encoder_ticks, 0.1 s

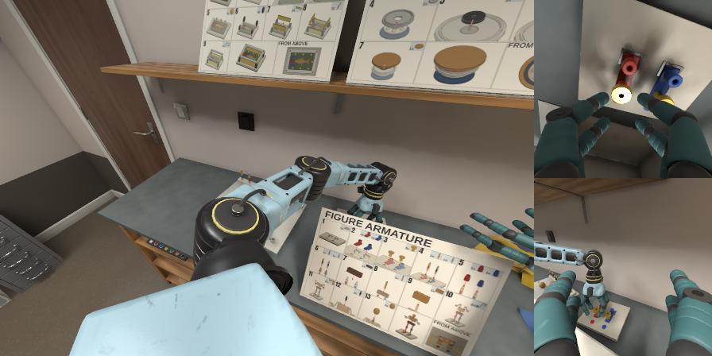R joints 68 -1 -54 42 -53 45 -168, 643 164 337, 21 98 -8, 98 -21 0, 112, tips 19 -66 131, 19 66 131, -19 66 131, -19 -66 131. L joints 74 41 -87 41 -83 82 -20, 564 386 79, -10 -17 -98, 95 -32 -4, 34, tips 18 25 131, 19 -25 131, -19 -25 131, -19 24 131. Torso joints 804. Base. Head 72 38. Camera 82 84 656, 23 75 -62, 95 -30 0
2827,2033,1428,2526,1446,2557,141,112,19,-66,131,19,66,131,-19,66,131,-19,-66,131,2889,2515,1062,2520,1104,2977,1820,34,18,25,131,19,-25,131,-19,-25,131,-19,24,131,804,0,0,2048,2872,2484

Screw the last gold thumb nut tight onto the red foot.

2826,2033,1428,2527,1446,2556,141,112,19,-66,131,19,66,131,-19,66,131,-19,-66,131,2876,2573,1074,2607,1110,2899,2237,34,18,26,131,19,-25,131,-19,-24,131,-19,24,131,804,0,0,2048,2872,2484
